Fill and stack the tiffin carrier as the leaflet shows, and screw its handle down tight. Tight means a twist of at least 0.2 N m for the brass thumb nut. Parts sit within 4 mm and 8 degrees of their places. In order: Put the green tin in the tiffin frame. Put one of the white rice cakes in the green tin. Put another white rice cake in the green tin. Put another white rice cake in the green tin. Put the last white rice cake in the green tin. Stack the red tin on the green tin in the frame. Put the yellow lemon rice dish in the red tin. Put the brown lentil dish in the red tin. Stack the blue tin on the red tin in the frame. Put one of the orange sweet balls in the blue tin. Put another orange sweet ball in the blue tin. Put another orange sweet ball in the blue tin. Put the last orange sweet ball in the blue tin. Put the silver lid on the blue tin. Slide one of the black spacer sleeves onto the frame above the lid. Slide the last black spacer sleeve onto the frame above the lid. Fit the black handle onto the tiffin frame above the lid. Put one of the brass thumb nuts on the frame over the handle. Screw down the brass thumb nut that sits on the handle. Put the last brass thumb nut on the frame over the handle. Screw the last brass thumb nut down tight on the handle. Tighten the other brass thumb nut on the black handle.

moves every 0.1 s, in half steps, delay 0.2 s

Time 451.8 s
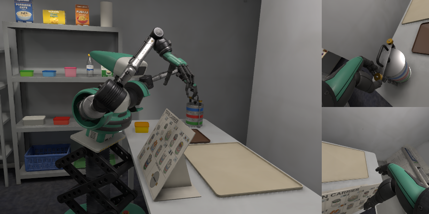C512 R521536532500600500592500460096t515488623i521606624m504606625r487607622l472604602e455543495 L564587761501600500410500544020t518471624i524437626m507437625r490460559l479461553e480559725

hold
Lt497488497r499499499l500499499
L500498500500498500500t498494498i499504499m500503499r500499500l500499500
L498498500500494500500t500499500i500501500m500501500r500500501l500500501
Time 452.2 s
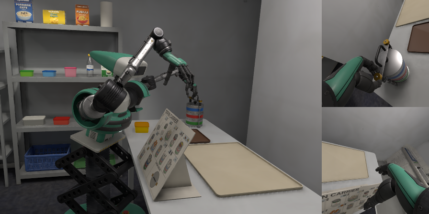C512 R521535532500600500592500460096t515488623i521606624m504606625r487607622l472604602e455543495 L564587761501600499413501548019t517471624i524437626m507436625r490459557l479460552e482559725

L498496502500476500500t500501500i500499500m500499500r500501501l500501501
L500496502500440500500t500501500i500498500m500498500
L498498500500412500500t500502500i500498500m500498500e405456504
L497500496500402500500t500502500i500498500m500497500
